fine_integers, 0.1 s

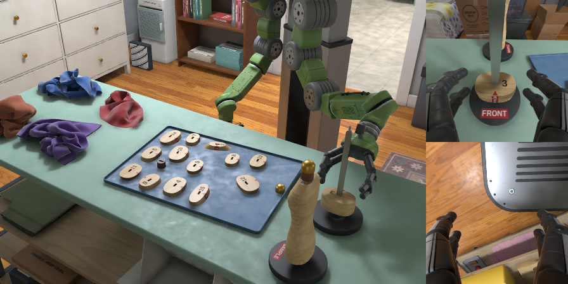R 179 -182 436, 0 0 -100, 0 100 0, 126, tips 18 -74 147, 18 74 147, -18 74 147, -18 -74 147. L 352 674 885, 79 36 -50, 41 -91 0, 96, tips 18 56 147, 18 -56 147, -18 -55 147, -18 55 147. Base. Camera 1134 1383 1627, -42 -74 -52, -87 50 -1
17901,-18221,43644,-2,-31405,22,12610,1842,-7387,14666,1842,7366,14673,-1842,7366,14673,-1842,-7370,14671,35248,67404,88471,-24961,-5403,-14403,9577,1842,5593,14694,1842,-5584,14676,-1842,-5544,14652,-1842,5511,14698,0,0,0

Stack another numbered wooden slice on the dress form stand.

17916,-18237,43630,-2,-31410,9,12610,1842,-7381,14668,1842,7362,14675,-1842,7362,14675,-1842,-7362,14674,33507,63998,89992,-25184,-5000,-14528,9579,1842,5587,14698,1842,-5518,14679,-1842,-5511,14654,-1842,5519,14691,-8,-3,0
